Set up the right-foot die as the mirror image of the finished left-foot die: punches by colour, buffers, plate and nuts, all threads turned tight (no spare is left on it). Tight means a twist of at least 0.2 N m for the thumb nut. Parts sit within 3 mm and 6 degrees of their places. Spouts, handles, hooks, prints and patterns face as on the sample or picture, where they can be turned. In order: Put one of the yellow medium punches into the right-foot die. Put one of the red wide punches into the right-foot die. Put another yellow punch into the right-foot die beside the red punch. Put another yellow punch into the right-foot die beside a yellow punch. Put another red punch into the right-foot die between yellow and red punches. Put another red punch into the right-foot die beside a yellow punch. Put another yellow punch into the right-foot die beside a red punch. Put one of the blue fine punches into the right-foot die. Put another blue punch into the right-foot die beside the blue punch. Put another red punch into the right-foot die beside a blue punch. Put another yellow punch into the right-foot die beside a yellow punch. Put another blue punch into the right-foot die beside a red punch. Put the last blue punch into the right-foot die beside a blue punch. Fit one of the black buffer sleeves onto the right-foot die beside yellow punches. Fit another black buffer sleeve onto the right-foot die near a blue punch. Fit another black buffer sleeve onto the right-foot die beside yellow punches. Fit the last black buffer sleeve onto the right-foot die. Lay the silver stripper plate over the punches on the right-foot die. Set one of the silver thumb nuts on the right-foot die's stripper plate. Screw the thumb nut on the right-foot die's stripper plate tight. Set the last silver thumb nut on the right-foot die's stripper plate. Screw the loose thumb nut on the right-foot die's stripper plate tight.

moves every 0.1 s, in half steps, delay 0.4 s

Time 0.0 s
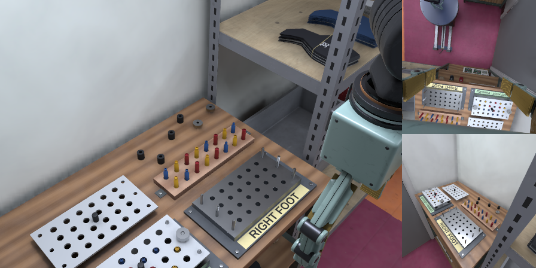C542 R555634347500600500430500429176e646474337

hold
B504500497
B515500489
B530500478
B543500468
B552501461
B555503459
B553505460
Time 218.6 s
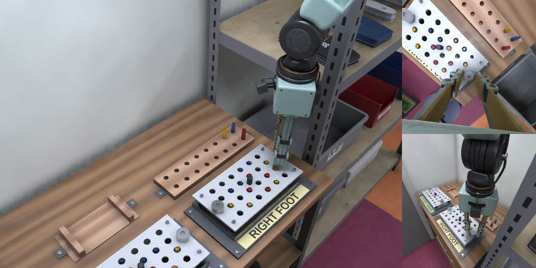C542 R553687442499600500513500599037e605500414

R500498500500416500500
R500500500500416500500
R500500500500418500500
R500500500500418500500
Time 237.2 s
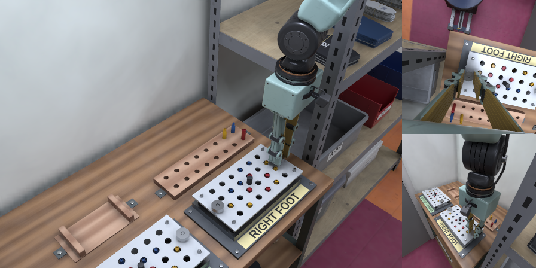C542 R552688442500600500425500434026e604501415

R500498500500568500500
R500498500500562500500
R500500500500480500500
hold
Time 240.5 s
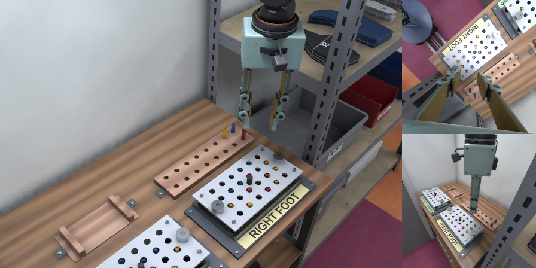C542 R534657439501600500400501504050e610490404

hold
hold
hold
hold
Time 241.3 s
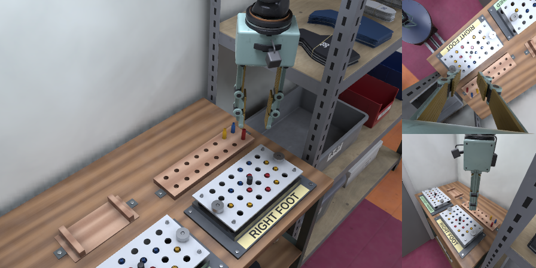C542 R533656439500600500400500504050e611490404

hold
hold
hold
hold
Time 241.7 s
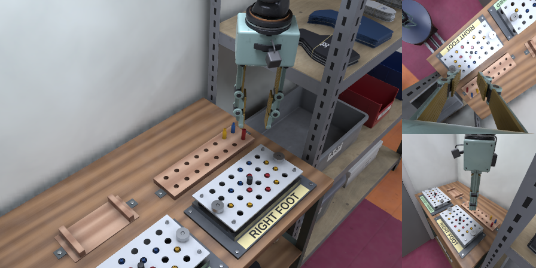C542 R533656439500600500400500504050e611490404

done
